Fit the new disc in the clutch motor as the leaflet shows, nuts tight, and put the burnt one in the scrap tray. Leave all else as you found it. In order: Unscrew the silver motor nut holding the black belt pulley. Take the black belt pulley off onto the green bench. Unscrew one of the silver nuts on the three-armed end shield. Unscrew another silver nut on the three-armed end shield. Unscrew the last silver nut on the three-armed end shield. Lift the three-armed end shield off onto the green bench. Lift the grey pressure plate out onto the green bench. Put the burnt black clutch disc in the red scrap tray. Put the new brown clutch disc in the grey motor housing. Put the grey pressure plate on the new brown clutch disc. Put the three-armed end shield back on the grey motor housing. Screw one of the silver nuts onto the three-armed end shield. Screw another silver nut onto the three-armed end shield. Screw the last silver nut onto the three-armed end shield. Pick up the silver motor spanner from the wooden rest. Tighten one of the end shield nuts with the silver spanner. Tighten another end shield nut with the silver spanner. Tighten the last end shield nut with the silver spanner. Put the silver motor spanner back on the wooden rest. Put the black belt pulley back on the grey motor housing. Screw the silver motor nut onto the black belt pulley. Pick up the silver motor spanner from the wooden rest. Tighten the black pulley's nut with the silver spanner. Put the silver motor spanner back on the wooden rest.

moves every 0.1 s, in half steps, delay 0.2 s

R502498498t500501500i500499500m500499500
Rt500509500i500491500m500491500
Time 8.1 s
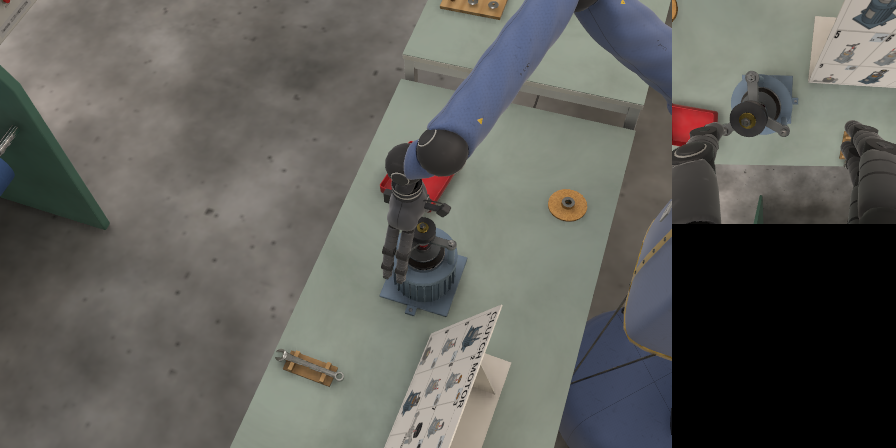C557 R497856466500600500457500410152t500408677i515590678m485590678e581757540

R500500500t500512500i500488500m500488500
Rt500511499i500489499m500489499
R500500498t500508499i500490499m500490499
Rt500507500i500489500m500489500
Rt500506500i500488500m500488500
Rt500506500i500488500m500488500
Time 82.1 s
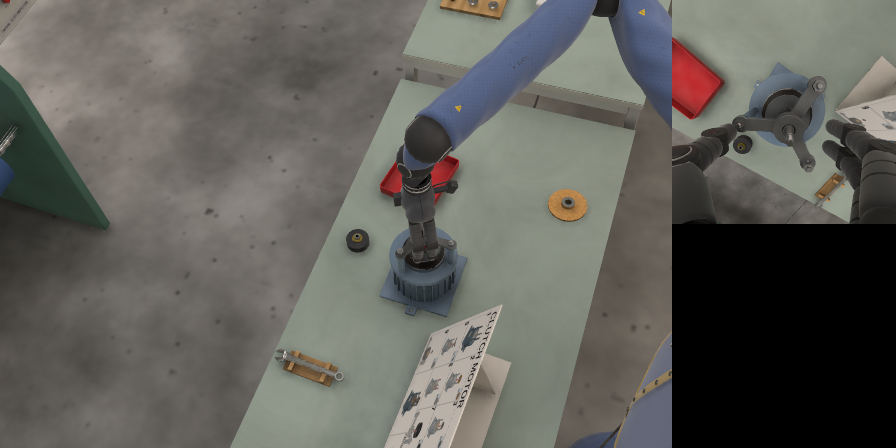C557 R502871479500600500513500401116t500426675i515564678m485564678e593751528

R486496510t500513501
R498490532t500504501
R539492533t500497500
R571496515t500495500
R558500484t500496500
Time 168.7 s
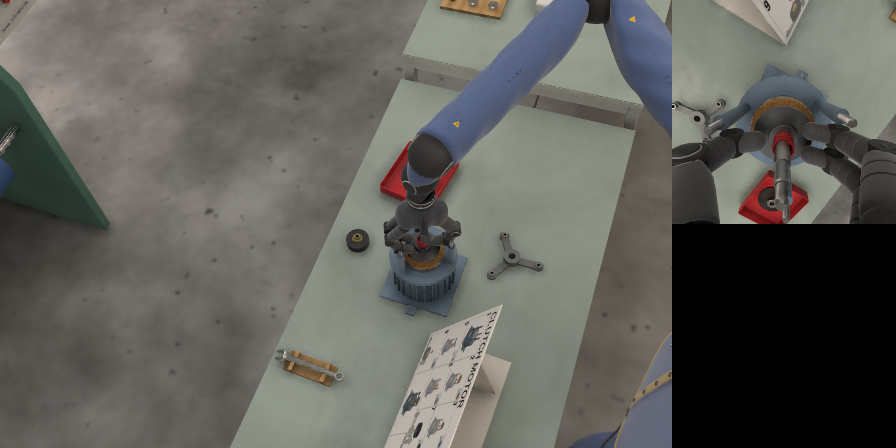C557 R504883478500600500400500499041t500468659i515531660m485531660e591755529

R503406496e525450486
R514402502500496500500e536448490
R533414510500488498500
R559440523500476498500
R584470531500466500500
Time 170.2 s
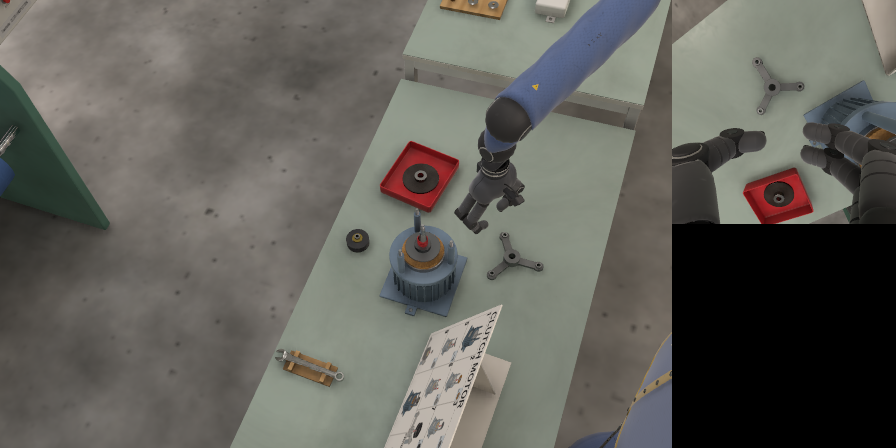C557 R545887495500600499416500446041t500468659i515531660m485531660e630754544

R520570504500492500500e506566525
R512542502500496502500e514562523
R506518501e512542514
Re509520508
hold
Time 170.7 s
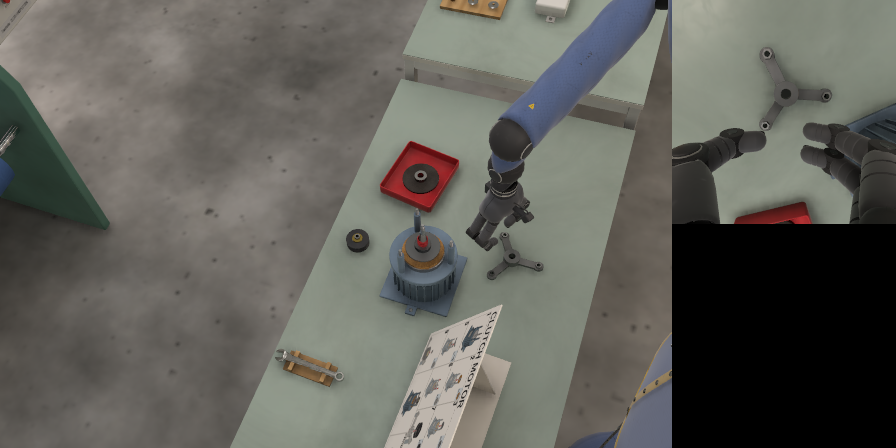C557 R551907497500600499420500440041t500468659i515531660m485531660e630771550

hold
R506500489
R513506482
R522514469e499524506
R528520458e502548513
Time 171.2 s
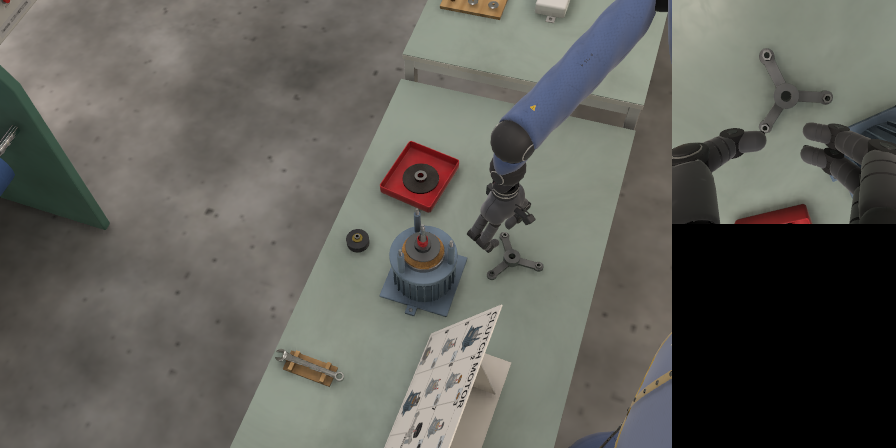C557 R551908496500600500420500440041t500468659i515531660m485531660e630773551

R530528459e500552512
R526532468
R514532480
R506528487
R503518494
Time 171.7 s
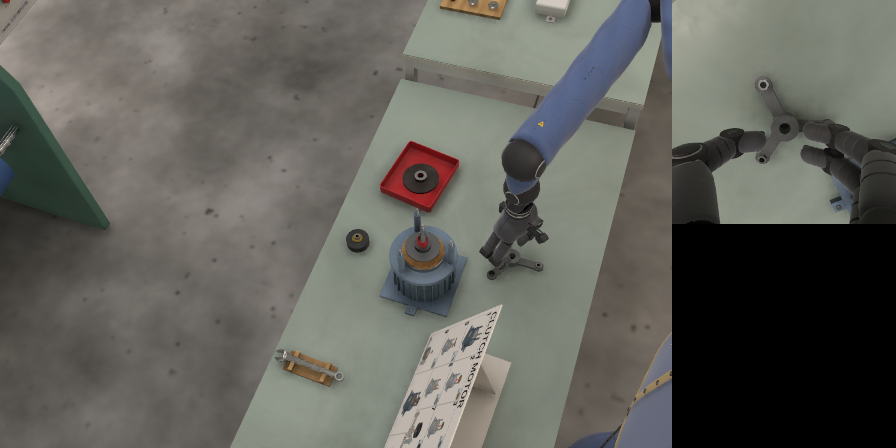C557 R558915488500600500420500440041t500468659i515531660m485531660e629781553

R502510498
hold
hold
hold
Rt500505500i500495500m500495500
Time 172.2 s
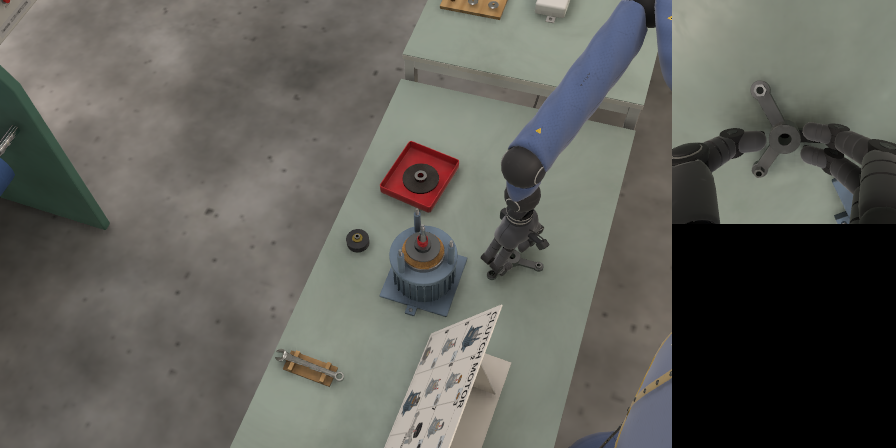C557 R558919487500600500420500440041t500468659i515531660m485531660e627785554

hold
Rt500505500i500495500m500495500
Rt500503500i500495500m500495500
Rt500497500i500495500m500495500
Ri500499500m500499500
Rt500505497i500496498m500496498
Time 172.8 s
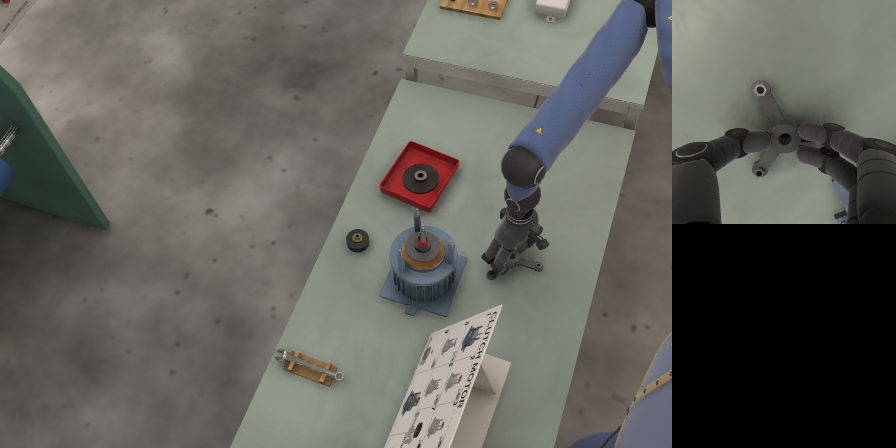C557 R558919487500600500420500440030t500473659i515525660m485526660e627785554

Rt500513494i500491495m500491495
Rt500519491i500486493m500485493
Ri500485493
Rt500519491m500484493
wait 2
R501496496
R501490496
R500482498
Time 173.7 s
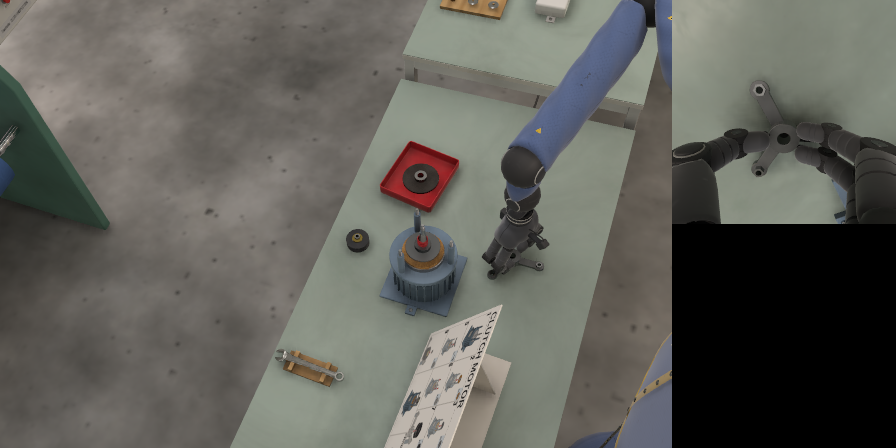C557 R558919487500600500420500440029t500472659i515524660m485524661e627785553

R500472498
R499464496
R497460495e509476495
R494458497
R492458497
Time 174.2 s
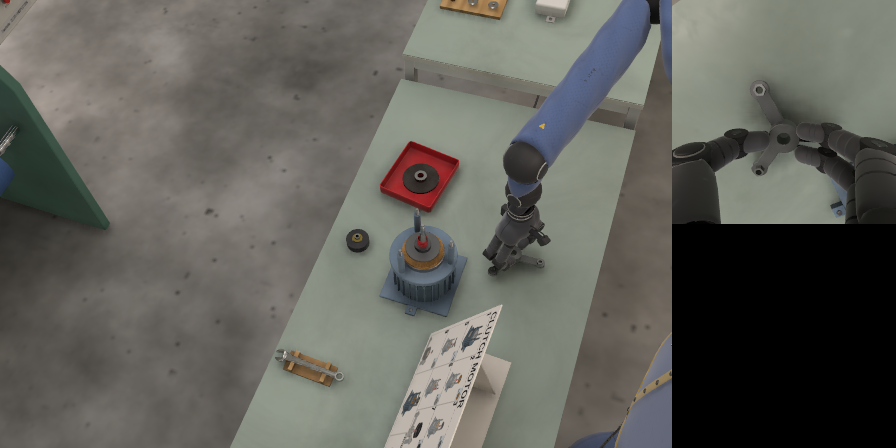C557 R558914487500600500420500440029t500472659i515523660m485524661e629782553

R492458499
R492460497
R491460496
R491458494e503474492
R491460496
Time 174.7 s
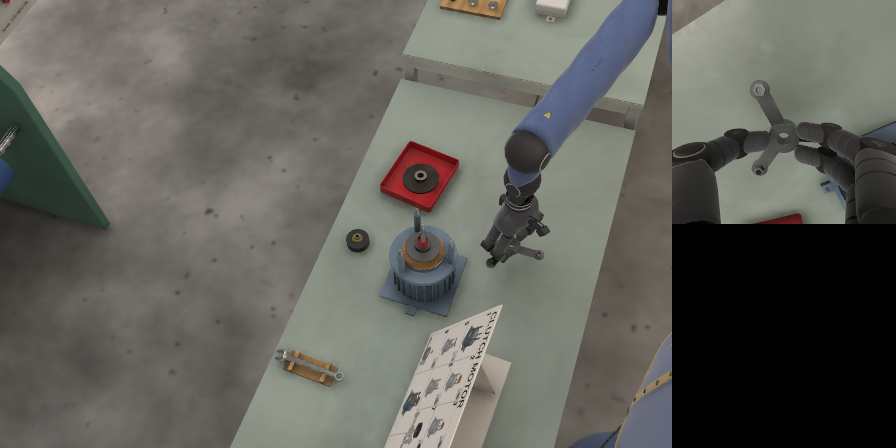C557 R557904487500600500420499440029t500472659i515523660m485524661e631776552

R491458496
R492460497
R492460497
R491458496
R491458496
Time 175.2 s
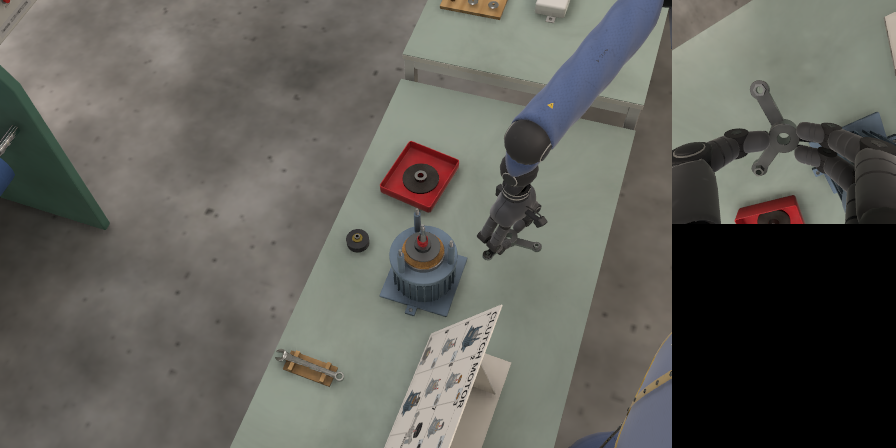C557 R554893486500600500420500440029t500472659i515523660m485524661e631769550

R491460496e504476491
R491460496
R491458494
R491458496
R491460496
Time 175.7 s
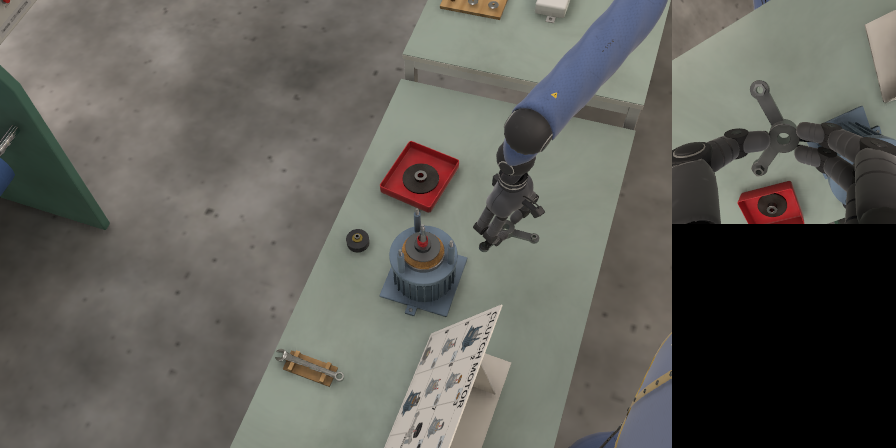C557 R552883486500600500420500440029t500472659i515523660m485524661e632762548

R492460497
R493458495e504474489
R491458494e502458480
R491458494e504450476
R489460496e505464483
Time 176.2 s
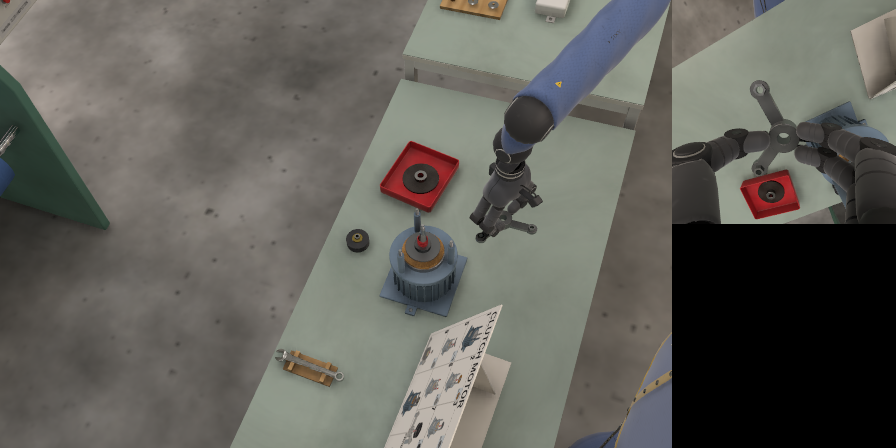C557 R549872486500600500420500440029t500472659i515523660m485524661e633756546

R483460495e498478487
R474462495e490482488
R465464494
R457464490
R451468487t500519489i500485493
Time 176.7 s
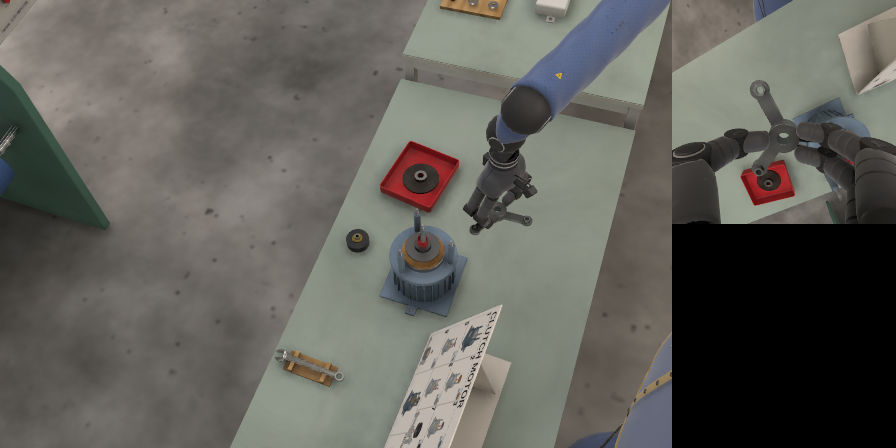C557 R545862485500600500420500440029t500472659i515523660m485524661e632746541

R443472488
R431482486e441488475
R421490486e432490472
R415496485
R413498485
